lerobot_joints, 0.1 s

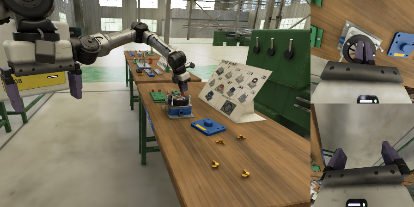R joints 105 26 -88 94 -76 98 -110, 519 -77 1131, 0 0 -100, 0 -100 0, 94. L joints 45 110 -66 114 74 -66 89, 296 653 956, 8 33 -94, 96 -27 -1, 4. Torso joints 305. Camera 911 -175 1256, -66 66 -36, 70 72 2
{"right_j1.pos": 104.8, "right_j2.pos": 25.7, "right_j3.pos": -87.6, "right_j4.pos": 94.2, "right_j5.pos": -76.0, "right_j6.pos": 97.7, "right_j7.pos": -110.3, "right_grip.pos": 100, "left_j1.pos": 45.4, "left_j2.pos": 109.7, "left_j3.pos": -66.2, "left_j4.pos": 113.8, "left_j5.pos": 73.5, "left_j6.pos": -66.0, "left_j7.pos": 89.5, "left_grip.pos": 4, "t1.pos": 304.6}

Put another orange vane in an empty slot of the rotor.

{"right_j1.pos": 104.8, "right_j2.pos": 25.7, "right_j3.pos": -87.6, "right_j4.pos": 94.2, "right_j5.pos": -76.0, "right_j6.pos": 97.7, "right_j7.pos": -110.3, "right_grip.pos": 100, "left_j1.pos": 45.3, "left_j2.pos": 109.6, "left_j3.pos": -66.7, "left_j4.pos": 113.6, "left_j5.pos": 73.8, "left_j6.pos": -65.4, "left_j7.pos": 89.3, "left_grip.pos": 0, "t1.pos": 304.6}
